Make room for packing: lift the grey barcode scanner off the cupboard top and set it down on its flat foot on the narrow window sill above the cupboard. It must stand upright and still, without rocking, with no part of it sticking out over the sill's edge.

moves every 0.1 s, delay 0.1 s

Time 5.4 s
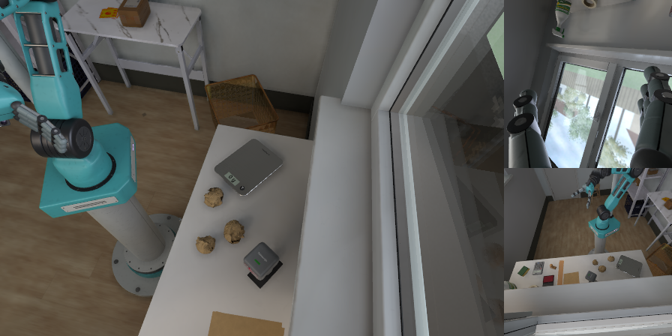C557 R403597318547545424571532563106t500436622i519562623m500562623r481562623

hold
R503504497502499500500t500502500i500499500m500499500r500499500
R507510491505496500500t500506502i500497501m500497501r500497501
R514518485509493499500t500501500i500499500m500499500r500499500
R521526480512491498500t500503501i500498500m500498500r500498500
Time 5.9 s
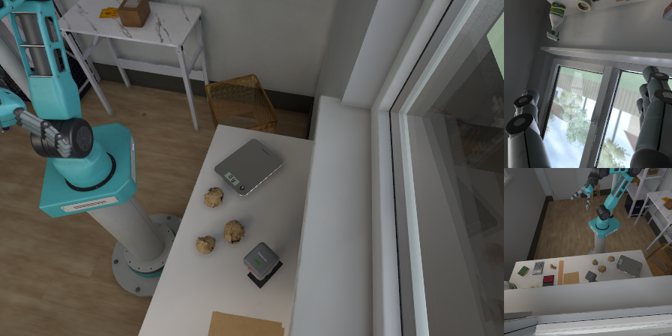C557 R407601315552550431567526569106t500439623i519561624m500561624r481561624

R528531478513491498500t500510503i500495502m500495502r500495502
R532534479514492498500t500500499i500501500m500501500r500501500
R535534483513493497500t500505501i500498501m500498501r500498501
R536533486512495497500t500508502i500495501m500495501r500495501
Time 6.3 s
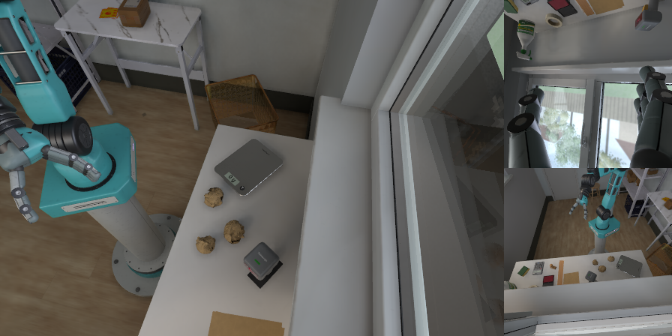C557 R421616306561561449558509581101t500443624i519559624m500559624r481559624

R538533490510497498500t500497499i500502499m500502499r500502499
R539532492508499499500t500501500i500501500m500501500r500501500
R539531495506501500500t500492497i500503498m500503498r500503498
R541531497505501500500
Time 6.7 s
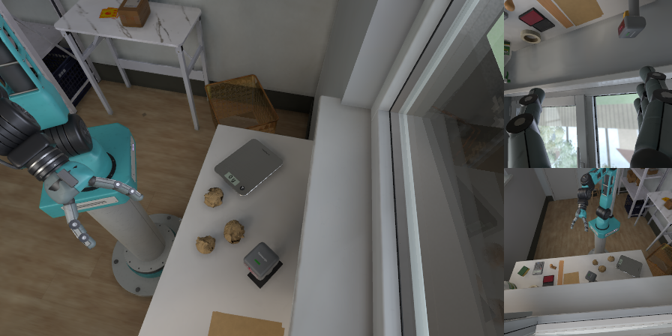C557 R438631303563566459557497582100t500444624i519559624m500559624r481559624

R541531500503502500500t500495498i500501499m500501499r500501499
R542530501502503501500
R543528503500504501500
R543528504498504500500
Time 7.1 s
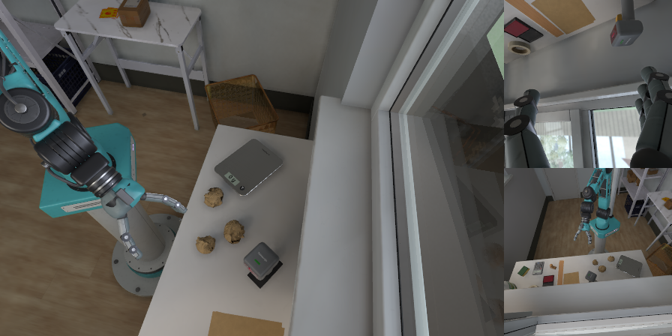C557 R457644303560568458560495580105t500440622i519560623m500560623r481560623

R544528506497504500500
R544527506497505499500
R544527507496505498500
R543527507495505498500
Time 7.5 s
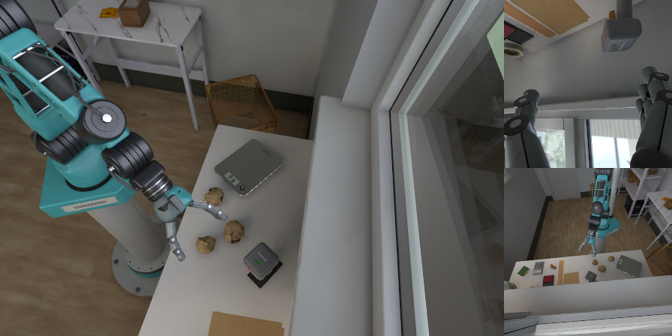C557 R476657306558565451566499575106t500439622i519560623m500560623r481560623

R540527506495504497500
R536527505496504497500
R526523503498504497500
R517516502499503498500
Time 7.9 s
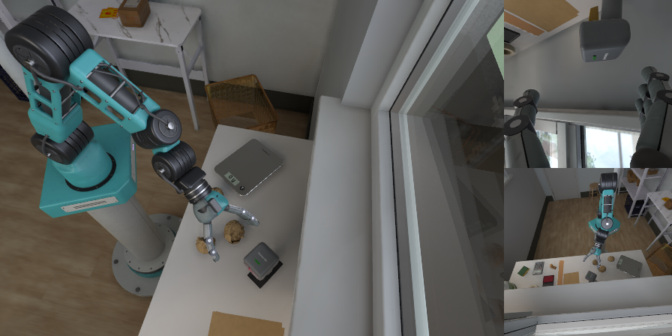C557 R492668308557560443570500571106t500439622i519560623m500560623r481560623

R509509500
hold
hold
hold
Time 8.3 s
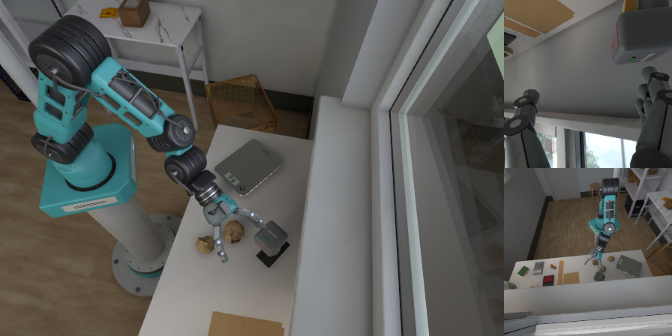C557 R494670308557559442571500570106t500439622i519560623m500560623r481560623

hold
hold
R504500509
R509501519
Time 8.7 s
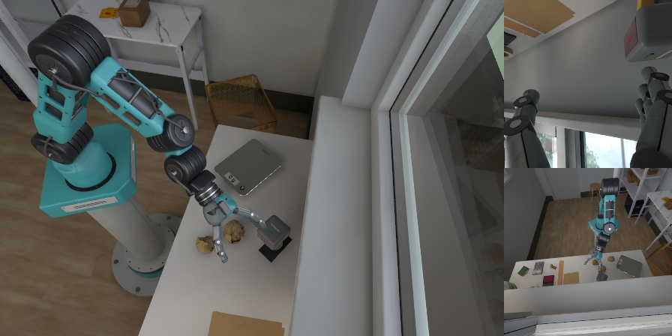C557 R495670309557559442571500570106t500439622i519560623m500560623r481560623

R514502529
R518504535
R521511534
R524517526500499500500
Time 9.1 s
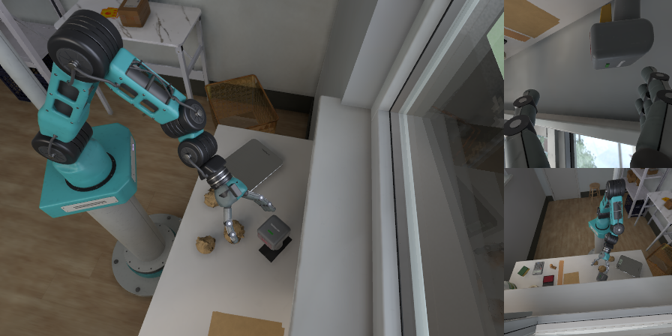C557 R502673323557559442571500570106t500439622i519560623m500560623r481560623

R522523509
R519527493
R515526487
R512521488t500502500i500498500m500498500r500498500
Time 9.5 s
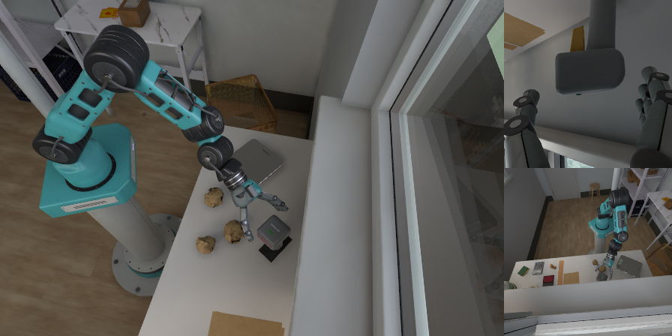C557 R511684323557559443571500571106t500439622i519560623m500560623r481560623

R509515491t500505500i500495500m500495500r500495500
R505509494
R502504498t500506502i500498501m500498501r500498501
Rt500499500i500500499m500500499r500500499
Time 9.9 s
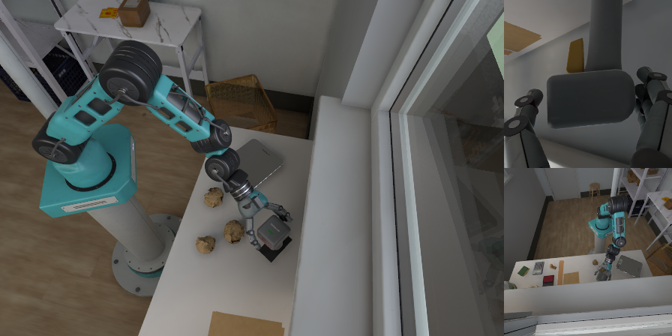C557 R514688320557559443571500571096t500444622i519555624m500555624r481555624

Rt500501500i500499500m500499500r500499500
R500500500t500509502i500494501m500494501r500494501
Rt500500499i500499500m500499500r500499500
Rt500501499i500497500m500497500r500497500
Rt500503498i500495499m500495499r500495499
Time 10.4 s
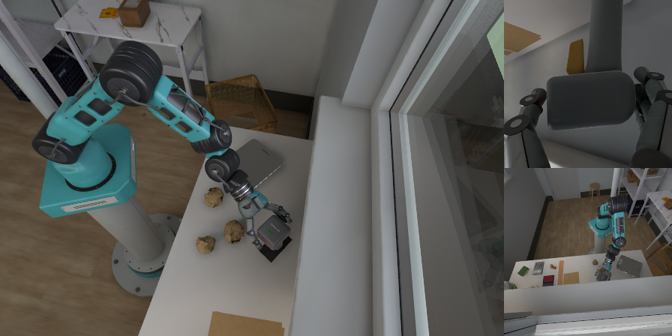C557 R514688320557559443571500571090t500447623i519552624m500552624r481552624

Rt500507499i500491499m500491499r500491499
Rt500510500i500489500m500489500r500489500
Rt500509500i500489500m500489500r500489500
Rt500507500i500489500m500502500r500489500
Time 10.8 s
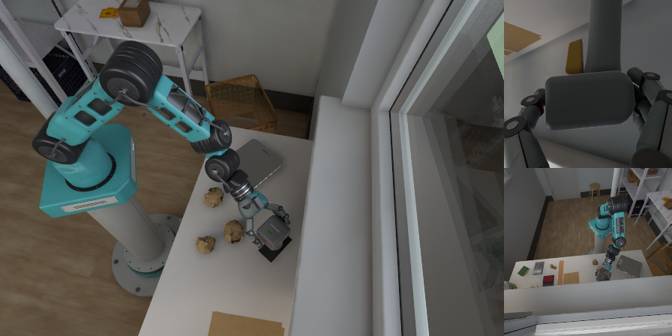C557 R514688320557559443571500571075t500454622i519543623m500543623r481543623

Rt500497500i500495500r500501500
Ri500499500m500499500r500499500
Rt500510500i500496500m500492500r500494500
Rt500523499i500491499m500486500r500488499
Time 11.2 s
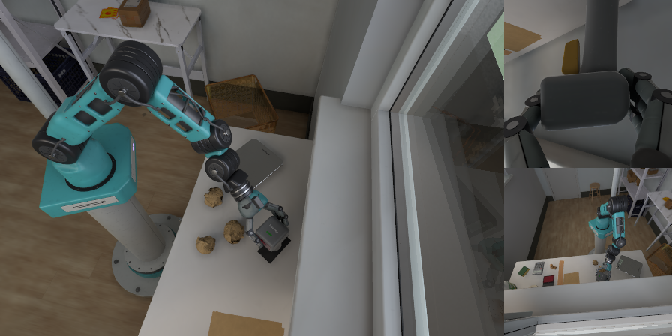C557 R514688320557559443571500571077t500452622i519537623m500544623r481541623

Rt500530497i500487499m500485499r500485499
Rt500527497m500485499r500485499
Rt500529496i500484498m500482498r500481498
hold
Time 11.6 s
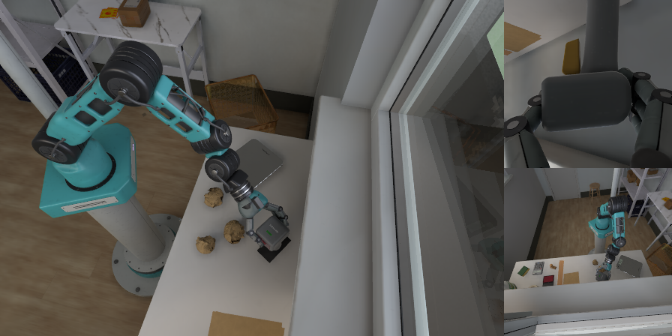C557 R514688320557559443571500571070t500456622i519536623m500541623r481540623

hold
hold
R497487501
R493473502
R489463503500497500500
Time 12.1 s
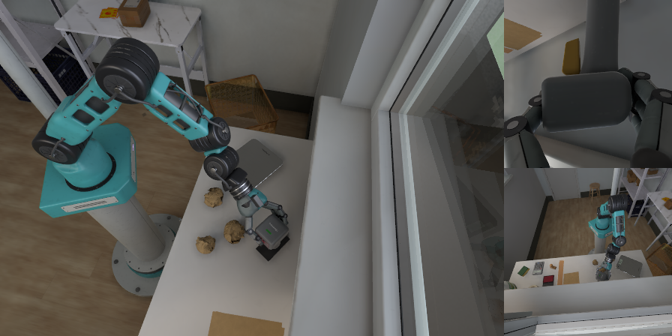C557 R512683321557559443571500571070t500456622i519536623m500541623r481540623

R486458504500494500500
R486460505500493500500
R489469504500494500500
R494483502
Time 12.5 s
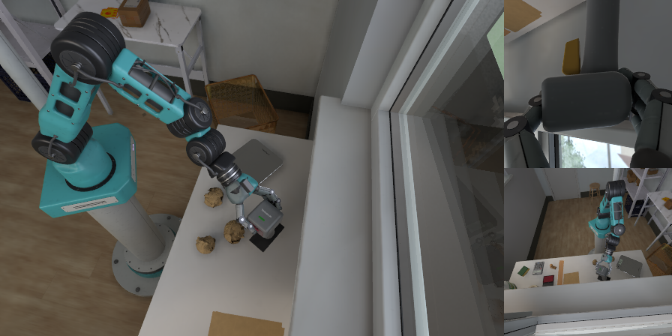C557 R507666323562559449563500577070t500456622i519536623m500541623r481540623

R498495501500499500500
hold
hold
R497489502500498500500
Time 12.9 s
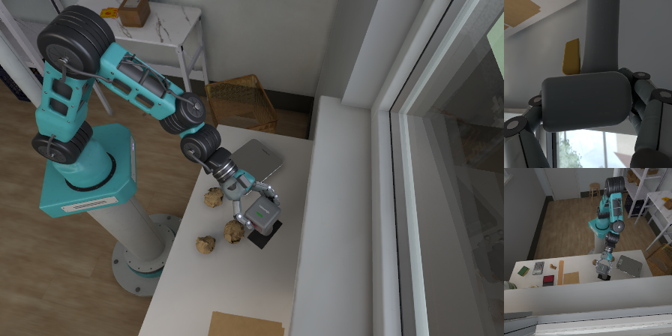C557 R506665323563559449563500578070t500456622i519536623m500541623r481540623

R493477504500495500500
R490464506500493500500
R490454508500491500500
R493449509500491500500
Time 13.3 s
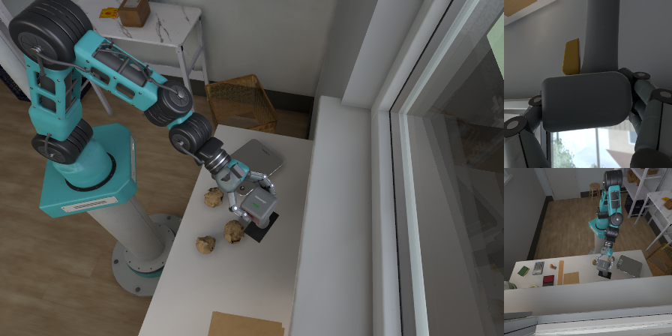C557 R503650326568559456554500584070t500456622i519536623m500541623r481540623

R496449508500491500500
R501449509500490500500
R504449508500490500500
R509449508500490500500
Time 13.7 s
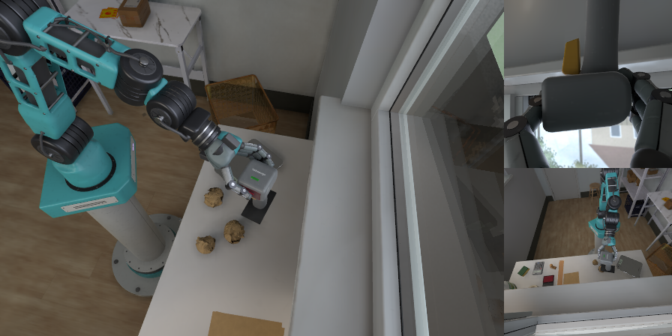C557 R503627330573559466541500591070t500456622i519536623m500541623r481540623

R513450508500490500500
R518452507500491499500
R522454507500491499500
R527457506500492500500
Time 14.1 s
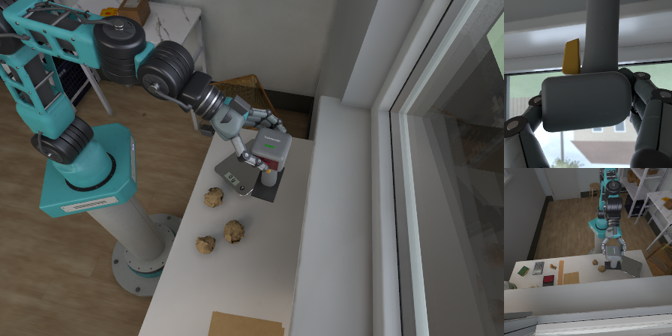C557 R511606333578559477528500596070t500456622i519536623m500541623r481540623

R531460505500494500500
R537465505
R542471504
R546484503
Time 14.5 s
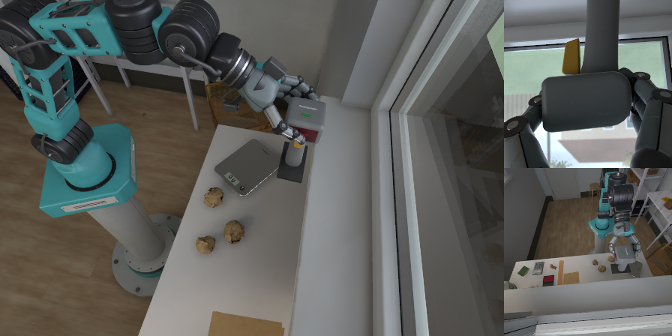C557 R527591336578560482523500597070t500456622i519536623m500541623r481540623

R547496501
R541510499
R531520498
R520520498
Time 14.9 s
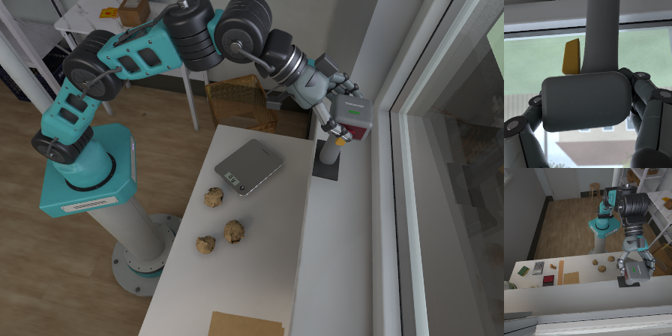C557 R544595335578559482523500597070t500456622i519536623m500541623r481540623

R510516499
R503508500
hold
hold
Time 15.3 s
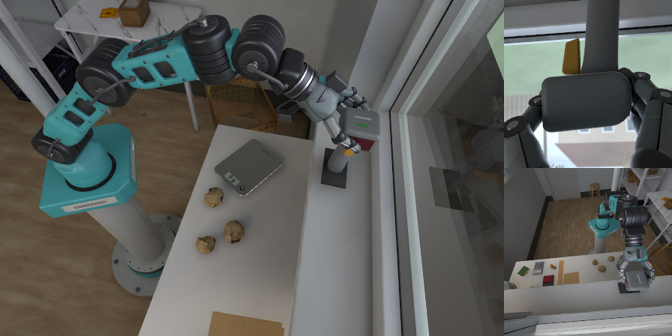C557 R547599335579559481523500597070t500456622i519536623m500541623r481540623

hold
R500500500
R500502501
R500504502501499499500
R501504502
R501505501
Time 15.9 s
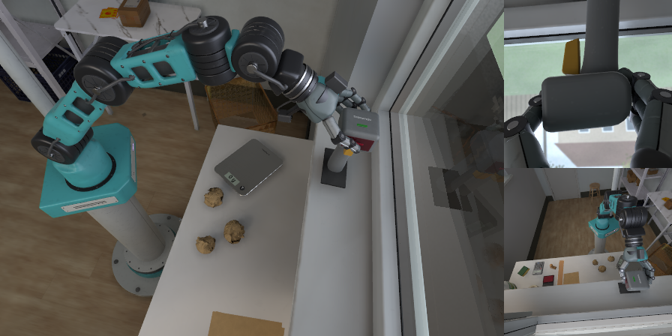C557 R547601336579558483522499598070t500456622i519536623m500541623r481540623

R500505502500500499500
R500504501
R500504501500499499500
R500506501
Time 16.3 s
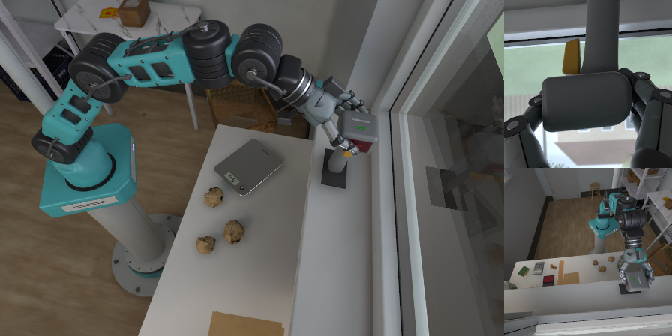C557 R548603336580557483522499598070t500456622i519536623m500541623r481540623

R499505500
R500505500
R500504500
R500505500
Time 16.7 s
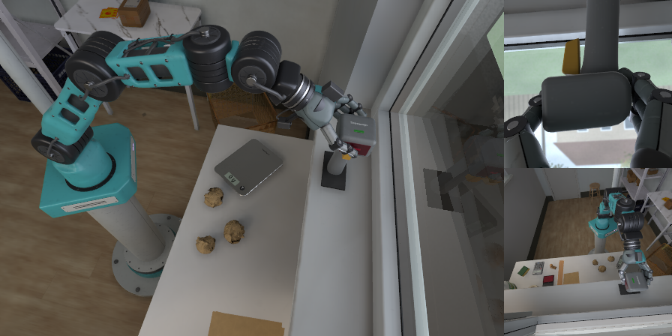C557 R548605337580557483521499598070t500456622i519536623m500541623r481540623

R500505500
R500505500
R500500500
hold
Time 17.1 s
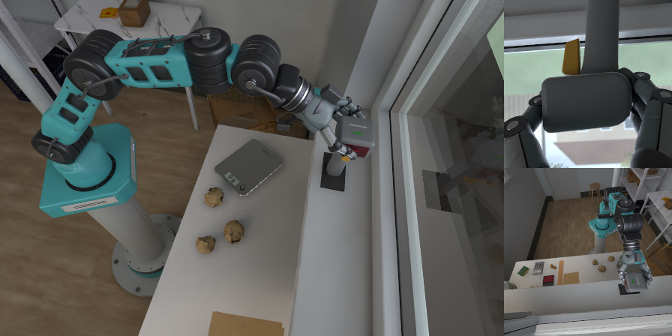C557 R547606337581557483521499598070t500457622i519535623m500541623r481540623

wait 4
Rt500521498i500488498m500486499r500486499
Rt500507500i500496500m500495500r500495500
Rt500499500i500501500m500501500r500501500
hold
Ri500501500m500501500r500501500
Rt500500501i500501500m500501500r500501500
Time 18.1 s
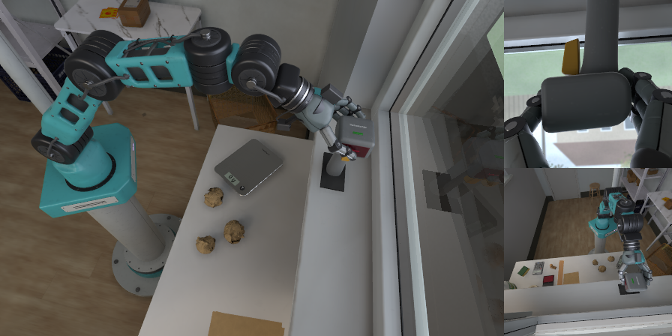C557 R547606337580557483521499598075t500454622i519538623m500543623r481542623

Rt500498500i500503500m500503500r500503500
Rt500495500i500509500m500507500r500507500
Rt500496500i500512500m500505500r500506500
Rt500498500i500508500m500502500r500503500
Ri500503500m500499500
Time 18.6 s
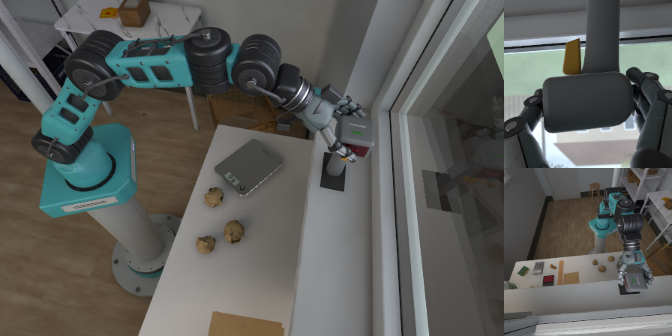C557 R548606337580557483521499598083t500451622i519548623m500548623r481548623

Rt500501500i500499500
Rt500499500i500500499m500500501
R496498501t500496500i500504500m500504500r500504500
R490495502t500492500i500508500m500507500r500507500
R482490504t500492500i500509500m500510499r500510500
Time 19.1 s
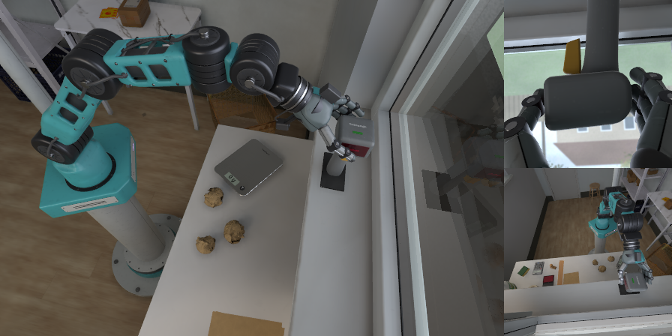C557 R545605337580557483521499598088t500448622i519551623m500551623r481551623

R476488505t500492500i500508500m500509500r500509500
R466484508t500494500
R458482510
R457482510
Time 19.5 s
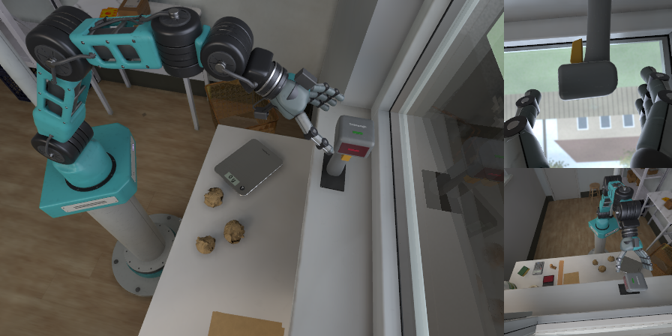C557 R531598340581557483521499598105t500440622i519559623m500560623r481560623

R462486508
R472490506
R482494504
R492498502
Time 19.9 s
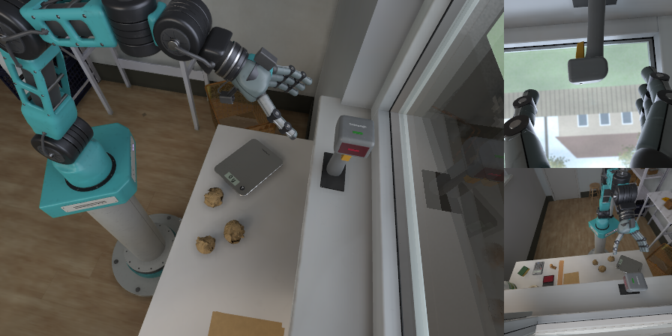C557 R518594343580557483521499598106t500439622i519560623m500560623r481560623

hold
R500500500
hold
hold
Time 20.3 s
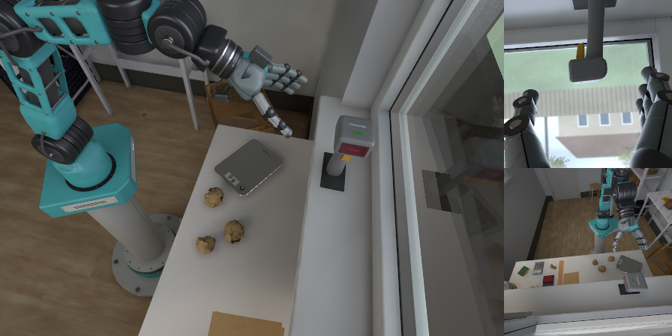C557 R517594343580557483521499598106t500439622i519560623m500560623r481560623

hold
hold
hold
hold
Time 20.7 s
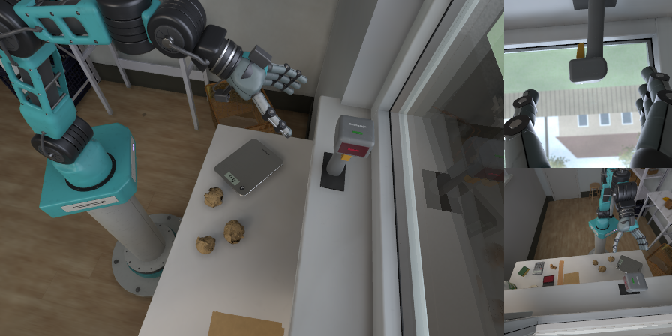C557 R517593343580557483521499598106t500439622i519560623m500560623r481560623

done
